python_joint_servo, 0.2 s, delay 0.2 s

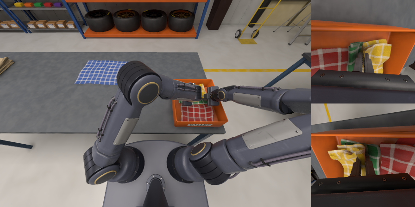R joints 48 16 29 122 -45 14 -77, 450 -335 869, 50 5 -86, -87 0 -50, 10. L joints -55 58 -2 86 -51 42 -1, 450 -193 869, 50 -6 -86, 87 0 50, 4. Torso joints 452. Base. Head 0 58. Camera 41 -2 1451, 53 0 -85, 0 -100 0
right.servo_j([0.832, 0.271, 0.502, 2.125, -0.782, 0.247, -1.348])
right.gripper.move(0.010)
left.servo_j([-0.968, 1.013, -0.043, 1.508, -0.897, 0.726, -0.010])
left.gripper.move(0.004)
torso.move(0.452)
base.move(0.000, 0.000, 0.000)
head.move(-0.001, 1.012)

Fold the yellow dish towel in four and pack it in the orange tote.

right.servo_j([0.884, 0.259, 0.546, 2.137, -0.736, 0.263, -1.407])
right.gripper.move(0.006)
left.servo_j([-0.963, 1.009, -0.023, 1.511, -0.876, 0.743, -0.027])
left.gripper.move(0.000)
head.move(0.000, 1.011)
